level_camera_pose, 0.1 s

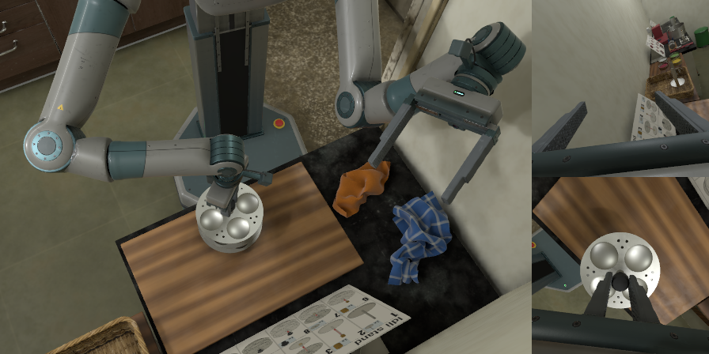R -37 1195 495, 0 100 0, -37 0 -93, 30. L 267 756 368, -56 29 -77, -66 40 63, 128. Camera 1355, 4 90 43, 100 -4 0
R491799374500600500463500407030 L567689342444529423434540563128

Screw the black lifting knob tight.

R491800374500600500412500453001
